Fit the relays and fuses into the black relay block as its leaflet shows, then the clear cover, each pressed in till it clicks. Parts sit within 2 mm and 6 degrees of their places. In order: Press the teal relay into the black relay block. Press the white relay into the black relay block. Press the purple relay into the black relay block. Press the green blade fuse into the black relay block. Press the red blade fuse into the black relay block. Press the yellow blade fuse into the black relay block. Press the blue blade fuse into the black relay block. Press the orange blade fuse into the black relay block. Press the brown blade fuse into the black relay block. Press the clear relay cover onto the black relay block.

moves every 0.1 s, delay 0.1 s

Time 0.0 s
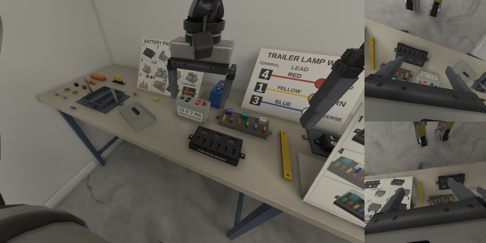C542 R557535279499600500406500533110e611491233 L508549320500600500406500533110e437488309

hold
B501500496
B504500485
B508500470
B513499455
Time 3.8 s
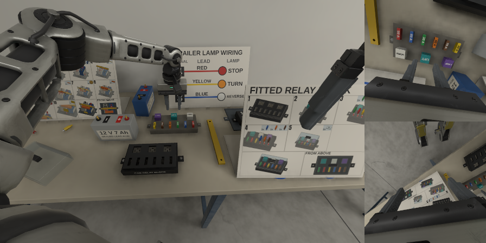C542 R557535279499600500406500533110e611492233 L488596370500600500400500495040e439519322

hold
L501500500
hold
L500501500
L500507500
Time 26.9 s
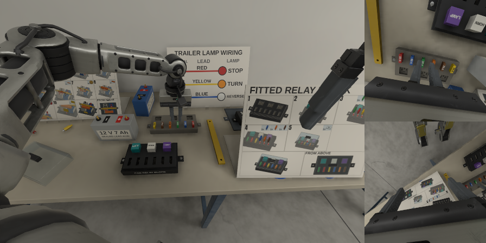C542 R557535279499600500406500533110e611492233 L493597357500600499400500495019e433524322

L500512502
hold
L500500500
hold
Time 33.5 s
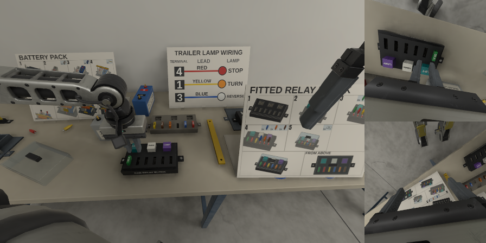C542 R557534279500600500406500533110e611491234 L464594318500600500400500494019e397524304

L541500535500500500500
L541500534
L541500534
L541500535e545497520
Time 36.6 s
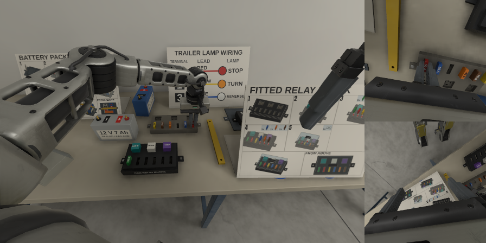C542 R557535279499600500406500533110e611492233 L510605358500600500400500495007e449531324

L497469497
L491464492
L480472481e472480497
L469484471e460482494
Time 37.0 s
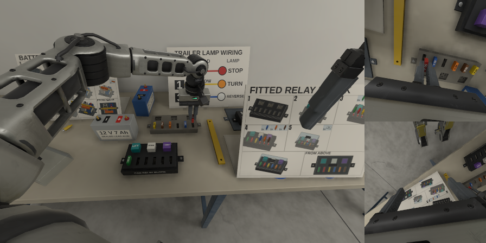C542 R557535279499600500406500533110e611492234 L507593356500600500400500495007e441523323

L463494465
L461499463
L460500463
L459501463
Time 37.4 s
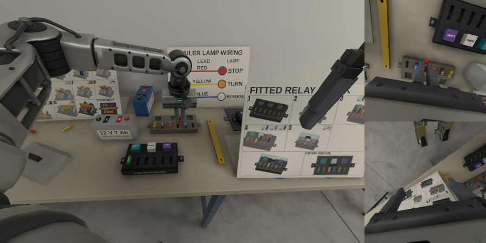C542 R557535279499600500406500533110e611492234 L492590341500600501400501495007e422520318

L460501462
L460501462499500501500
L460500463
L461501464e459505470
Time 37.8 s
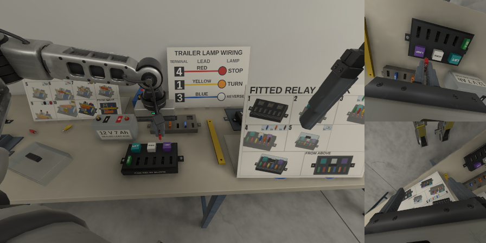C542 R557535279499600500406500533110e611492234 L475590324500600500400500495007e403522308

L465505467
L472510473
L483516484
L493520494
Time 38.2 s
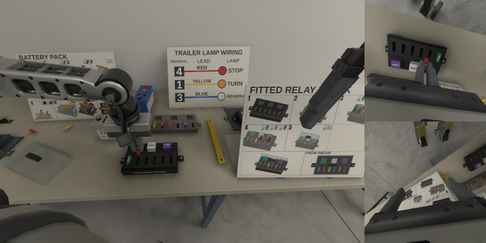C542 R557534279499600500406500533110e611492234 L462593312500600500400500495007e391526298

L499514499
hold
hold
hold
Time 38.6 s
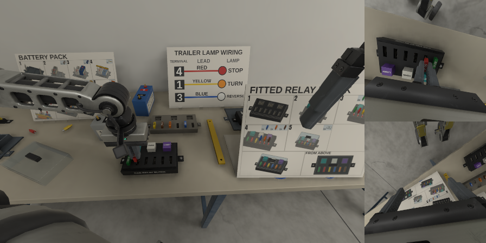C542 R557534279499600500406500533110e611491234 L461597311500600500400500495007e392527298

L500504500500499500500
L500508500
L500509500
L501507500
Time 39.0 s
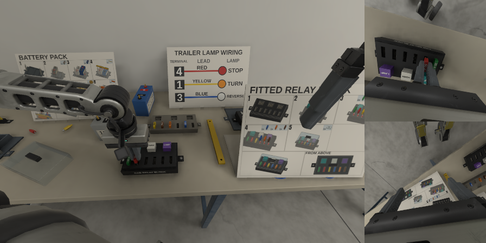C542 R557534279499600500406500533110e611491234 L461600311500600500400500494007e392528299

L500506500
L500507500
L500513500
L500520500
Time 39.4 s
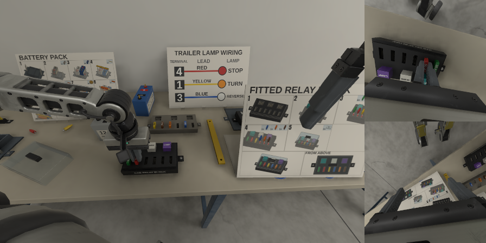C542 R557534280499600500406500533110e611492234 L461602311499600500400499494007e392529300

L500518500
hold
L499506500
L499499500
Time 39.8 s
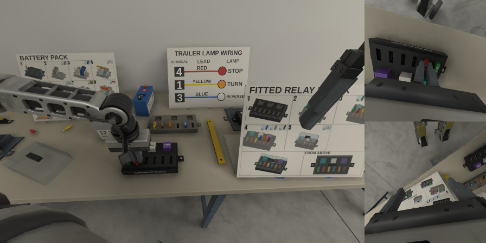C542 R557535279499600500406500533110e611491234 L461604311500600500400500494007e393529300

L500497500
hold
L500497500
hold
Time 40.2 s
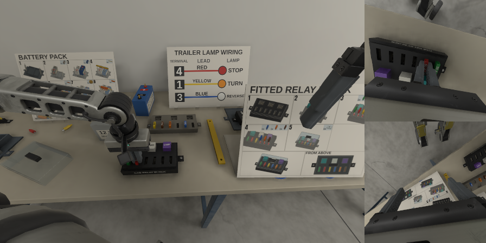C542 R557534279499600500406500533110e611491233 L461603311500600500400500494007e392529299

L500497500500500500512
hold
hold
hold
L500499500
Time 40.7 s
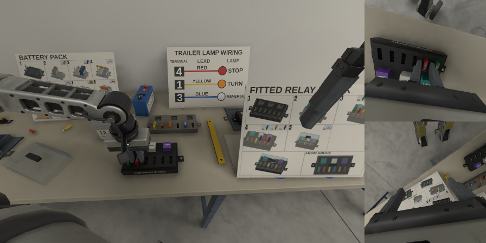C542 R557534279499600500406500533110e611491234 L461603311500600500400500494019e392529299

L500491500
L500483501
L501480509e499491499
L503482519e505490504
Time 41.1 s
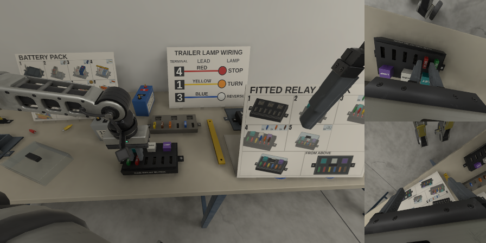C542 R557534279499600500406500533110e611491234 L461598311500600500400500494019e392527298

L506489533e512490511
L507497544
L508500549
L508501549
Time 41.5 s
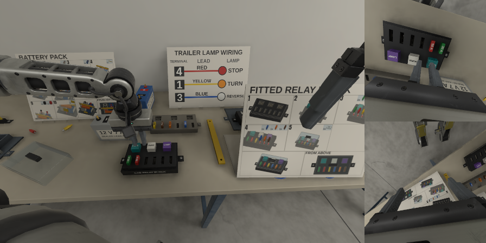C542 R557534279499600500406500533110e611491234 L463594327499600500400499494019e398524304

L508500549
L508501548
L507504544
L505508537
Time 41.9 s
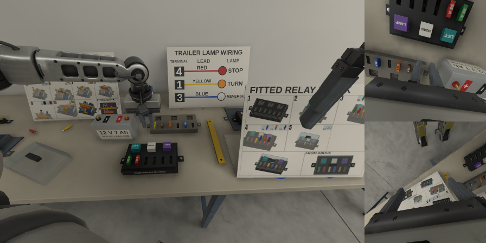C542 R557534279499600500406500533110e611491234 L466594348500600499400500494019e408524312

L503513523
L502516510e508504505
L500512502e503502502
Le500499500
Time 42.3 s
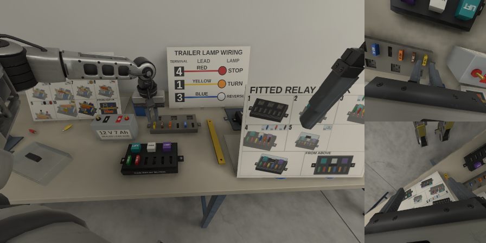C542 R557534279499600500406500533110e611491234 L468600356500600500400499494019e412526315

hold
hold
L500505500
L500511500
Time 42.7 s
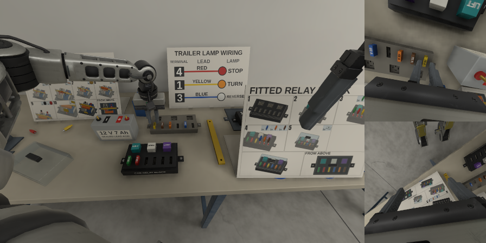C542 R557535279499600500406500533110e611492234 L467601356500600500400500494019e412526315

L500513500
L500511500
L500508500
L500505500
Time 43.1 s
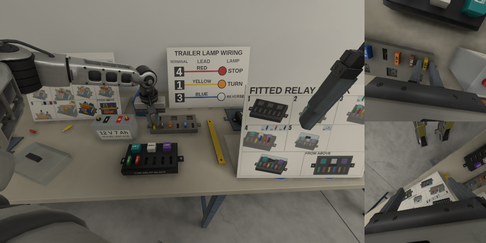C542 R557535279499600500406500533110e611492234 L468606356500600500400500494019e413528315

hold
hold
L500500500500500499481
hold
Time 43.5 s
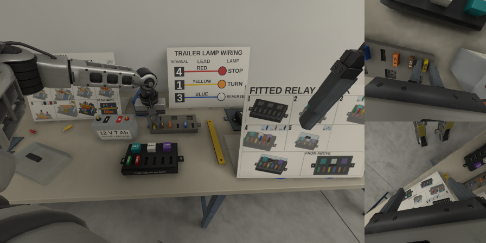C542 R557535279499600500406500533110e611492234 L468607356500600500400500494008e413528315

hold
hold
L500498500
L500490500
L500479499
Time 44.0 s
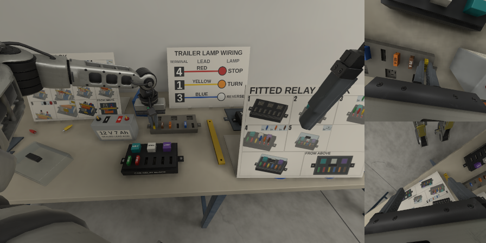C542 R557535279499600500406500533110e611492234 L467606356500600500400500494007e412528315

L500469495
L500464488
L500472473
L500484458
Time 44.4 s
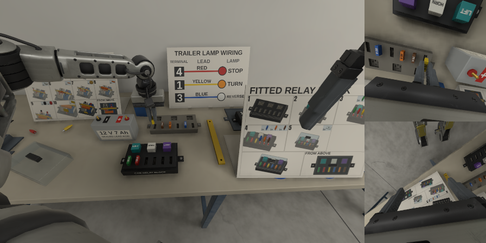C542 R557535279499600500406500533110e611492234 L468593352501600500400501494007e407523312

L499494450e482494486
L499498447
L500500446
L500501447
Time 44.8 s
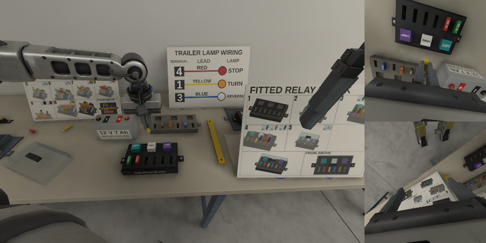C542 R557534279499600500406500533110e611491234 L468590331500600501400500494007e400522306

L500505453
L500510462
L500517477
L500520490
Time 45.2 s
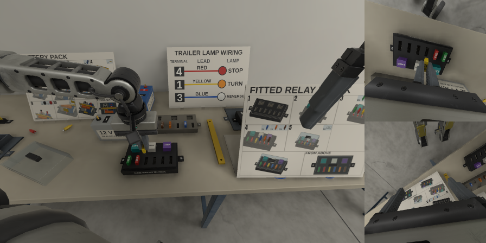C542 R557534279499600500406500533110e611491234 L468593312500600500400500494007e397524304

L500513498
L500505500
hold
L500500500
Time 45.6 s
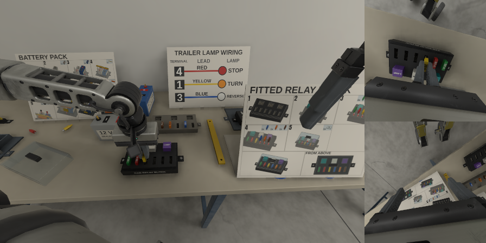C542 R557534279499600500406500533110e611491234 L468597311500600500400500494007e398526304

L500500500
L500504500
L500508500
L500509500
L500507500
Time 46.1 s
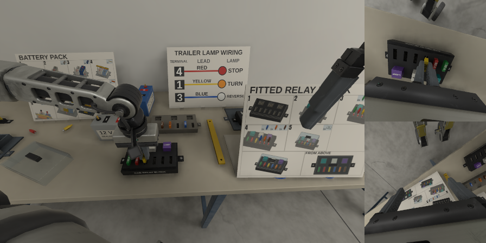C542 R557534279499600500406500533110e611491234 L468599311500600500400500494007e398527305

L500506500
L500507500
L500514500e503501503
L500520500
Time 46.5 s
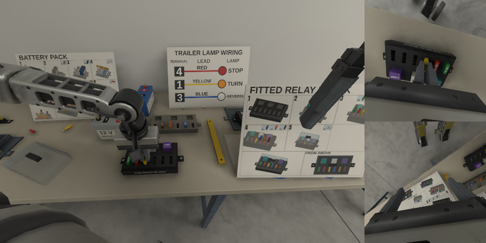C542 R557534280499600500406500533110e611492234 L468602311500600500400500494007e399527306

L500518500
L500514500
L499506500
L499499500
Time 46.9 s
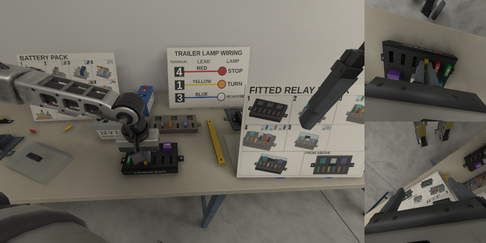C542 R557535280499600500406500533110e611492234 L468604312500600500400500495007e399527306

L500497500
L500497500499500500500
hold
hold
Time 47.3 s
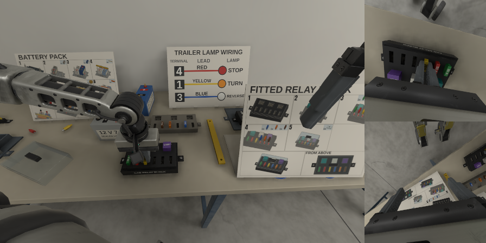C542 R557534279499600500406500533110e611491233 L468603311500600500400500495007e399527305

L500497500500500500512
hold
hold
L499500499499500500500
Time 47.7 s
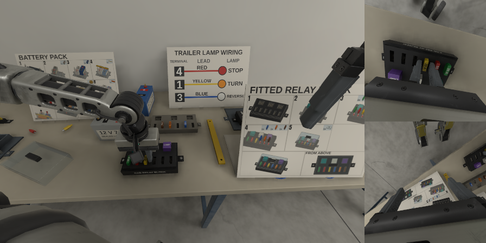C542 R557534279499600500406500533110e611491234 L468603311501600500400501495019e399527305

L500499500
L500492500
L501484501
L506480508
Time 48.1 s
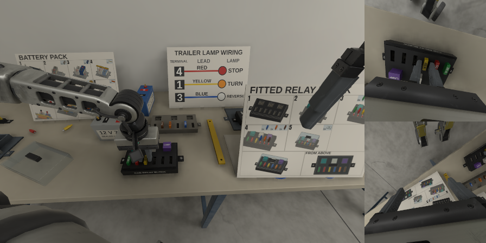C542 R557534279499600500406500533110e611491234 L468600311500600499400500495019e398526305

L513481517
L521489528
L527497536e531491521
L530500540
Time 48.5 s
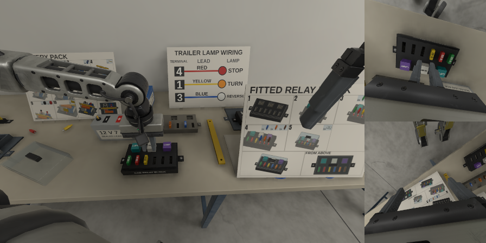C542 R557534279499600500406500533110e611491234 L474594320501600499400500495019e407522311

L530500541
L530501540
L530501540
L531500541
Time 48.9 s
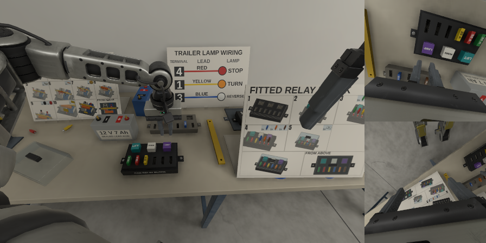C542 R557535279500600500406500533110e611492234 L487594338500600499400500495019e422522319

L530500540
L527504536e537504509
L522508531
L513514519
